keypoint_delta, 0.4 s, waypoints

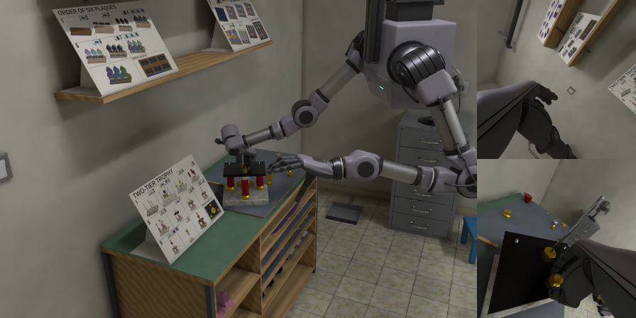R -8 794 1804, -1 100 0, 61 0 79, 19, tips 10 29 124, 22 62 125, 5 63 125, -12 42 56, -28 39 52. L 108 548 1129, -75 65 -6, 65 74 -18, 96, tips 15 12 123, 26 -105 124, 5 -106 125, -16 -106 122, -40 -102 103. Base. Camera 975, -2 38 92, 100 4 0

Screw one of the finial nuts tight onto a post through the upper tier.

R501500501497500495502500503t499498499i500502500m500502500r500499501l500500501 L500500500 B500500500
